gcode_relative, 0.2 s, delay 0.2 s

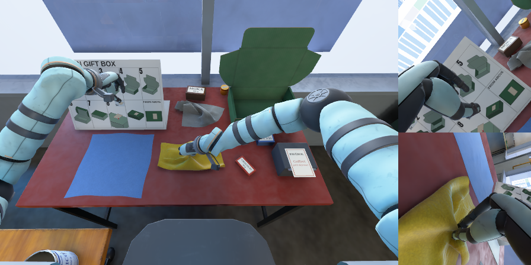R 438 43 831, 37 0 -93, -1 100 0, 0, tips 13 31 106, 15 42 105, 5 37 57. L 527 258 1063, 17 -3 -99, -97 16 -17, 14, tips 12 -21 105, 13 -58 105, 6 -37 62. Base. Head 0 52. Camera 88 1 1463, 58 0 -81, 0 -100 0

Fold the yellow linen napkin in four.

T1 G91 G1 X-0.4 Y0.7 Z-4.4
